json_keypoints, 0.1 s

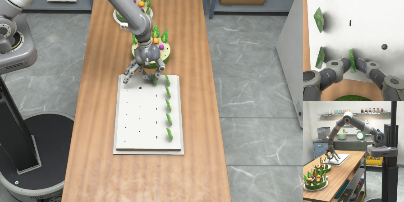R 624 -268 82, 10 -23 -97, -90 39 -19, 5, tips 0 -17 176, 30 123 158, 0 11 178, -30 124 157. Base. Camera 183 -1234 1293, 25 55 -80, 92 -40 1
{"arm": {"points": [611.6, -240.4, 197.6, 634.7, -273.1, 83.8, 612.4, -263.5, 79.2], "thumb": [0.0, -17.0, 175.8], "index": [30.3, 123.1, 158.0], "middle": [0.0, 11.0, 178.3], "ring": [-30.3, 124.1, 157.3]}, "base": [0.0, 0.0, 0.000]}

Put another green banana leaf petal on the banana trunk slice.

{"arm": {"points": [611.7, -240.4, 200.5, 632.9, -272.3, 86.3, 614.4, -264.3, 82.5], "thumb": [0.0, -9.2, 172.9], "index": [30.3, 115.5, 164.1], "middle": [0.0, -0.6, 173.6], "ring": [-30.3, 116.3, 163.5]}}
